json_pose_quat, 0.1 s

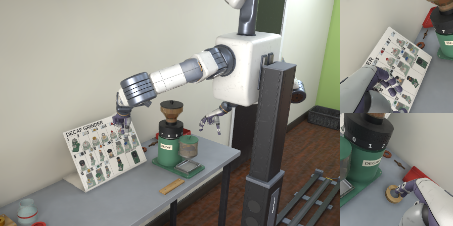R 328 -227 164, -4 16 -99, 97 24 0, 93, tips 15 -7 124, 24 101 126, 6 101 125, -10 39 65, -22 39 59. L 442 318 292, 0 0 -100, -82 58 0, 29, tips 15 -24 124, 24 -69 125, 6 -69 125, -10 -40 66, -22 -39 60. Base. Camera -642 1353 961, 58 -73 -36, -77 -63 3
{"right": {"position": [0.328, -0.227, 0.164], "rotation": [0.065, -0.615, -0.784, -0.053], "gripper": 0.093, "thumb": [0.015, -0.007, 0.124], "index": [0.024, 0.101, 0.126], "middle": [0.006, 0.101, 0.125], "ring": [-0.010, 0.039, 0.065], "little": [-0.022, 0.039, 0.059]}, "left": {"position": [0.442, 0.318, 0.292], "rotation": [0.001, 0.460, -0.888, 0.000], "gripper": 0.029, "thumb": [0.015, -0.024, 0.124], "index": [0.024, -0.069, 0.125], "middle": [0.006, -0.069, 0.125], "ring": [-0.010, -0.040, 0.066], "little": [-0.022, -0.039, 0.060]}, "base": [0.000, 0.000, 0.000]}

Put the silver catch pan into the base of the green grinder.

{"right": {"position": [0.329, -0.241, 0.172], "rotation": [0.063, -0.608, -0.790, -0.049], "thumb": [0.015, -0.007, 0.125], "ring": [-0.010, 0.040, 0.065], "little": [-0.021, 0.039, 0.060]}, "left": {"gripper": 0.030, "middle": [0.006, -0.070, 0.125], "little": [-0.021, -0.039, 0.060]}}
